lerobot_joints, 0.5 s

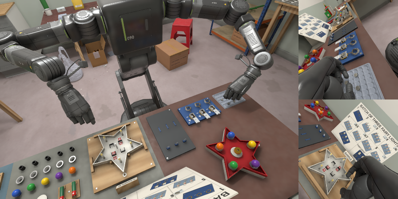R joints 78 88 -78 126 75 -54 23, 397 -328 952, 0 0 -100, 94 34 0, 17, tips 15 24 124, 15 69 125, 7 43 74, -10 40 66, -21 39 60. L joints 76 65 -96 78 133 -59 -85, 448 345 806, -5 -8 -100, -22 97 -7, 4, tips 18 -33 107, 18 -61 108, 6 -43 74, -10 -41 66, -22 -40 60. Torso joints 280. Base. Camera 817 -205 1420, -65 20 -74, 37 93 -8
{"right_j1.pos": 78.4, "right_j2.pos": 88.1, "right_j3.pos": -77.7, "right_j4.pos": 126.4, "right_j5.pos": 75.1, "right_j6.pos": -53.9, "right_j7.pos": 22.8, "right_grip.pos": 17, "right_thumb_x.pos": 15.1, "right_thumb_y.pos": 24.5, "right_thumb_z.pos": 124.4, "right_index_x.pos": 15.5, "right_index_y.pos": 69.0, "right_index_z.pos": 125.4, "right_middle_x.pos": 6.7, "right_middle_y.pos": 43.3, "right_middle_z.pos": 73.6, "right_ring_x.pos": -9.5, "right_ring_y.pos": 40.0, "right_ring_z.pos": 66.3, "right_little_x.pos": -21.5, "right_little_y.pos": 39.0, "right_little_z.pos": 59.5, "left_j1.pos": 75.5, "left_j2.pos": 65.0, "left_j3.pos": -96.1, "left_j4.pos": 77.5, "left_j5.pos": 133.0, "left_j6.pos": -58.9, "left_j7.pos": -84.7, "left_grip.pos": 4, "left_thumb_x.pos": 17.6, "left_thumb_y.pos": -33.0, "left_thumb_z.pos": 106.5, "left_index_x.pos": 18.0, "left_index_y.pos": -61.0, "left_index_z.pos": 107.6, "left_middle_x.pos": 6.3, "left_middle_y.pos": -43.2, "left_middle_z.pos": 74.0, "left_ring_x.pos": -9.6, "left_ring_y.pos": -40.6, "left_ring_z.pos": 66.3, "left_little_x.pos": -21.7, "left_little_y.pos": -39.5, "left_little_z.pos": 59.5, "t1.pos": 280.3, "forward.pos": 0.0, "left.pos": 0.0, "turn_left.pos": 0.0}

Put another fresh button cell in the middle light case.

{"right_j1.pos": 78.4, "right_j2.pos": 88.1, "right_j3.pos": -77.7, "right_j4.pos": 126.4, "right_j5.pos": 75.1, "right_j6.pos": -53.9, "right_j7.pos": 22.8, "right_grip.pos": 17, "right_thumb_x.pos": 15.3, "right_thumb_y.pos": 24.8, "right_thumb_z.pos": 124.4, "right_index_x.pos": 15.4, "right_index_y.pos": 68.9, "right_index_z.pos": 125.3, "right_middle_x.pos": 6.7, "right_middle_y.pos": 43.4, "right_middle_z.pos": 73.8, "right_ring_x.pos": -9.6, "right_ring_y.pos": 40.0, "right_ring_z.pos": 66.5, "right_little_x.pos": -21.3, "right_little_y.pos": 39.1, "right_little_z.pos": 59.5, "left_j1.pos": 73.6, "left_j2.pos": 62.5, "left_j3.pos": -94.3, "left_j4.pos": 71.9, "left_j5.pos": 132.1, "left_j6.pos": -66.3, "left_j7.pos": -98.0, "left_grip.pos": 4, "left_thumb_x.pos": 17.7, "left_thumb_y.pos": -33.1, "left_thumb_z.pos": 106.6, "left_index_x.pos": 17.8, "left_index_y.pos": -61.1, "left_index_z.pos": 107.5, "left_middle_x.pos": 6.3, "left_middle_y.pos": -43.2, "left_middle_z.pos": 74.1, "left_ring_x.pos": -9.6, "left_ring_y.pos": -40.6, "left_ring_z.pos": 66.4, "left_little_x.pos": -21.4, "left_little_y.pos": -39.3, "left_little_z.pos": 58.7, "t1.pos": 280.3, "forward.pos": 0.1, "left.pos": -0.1, "turn_left.pos": 0.0}
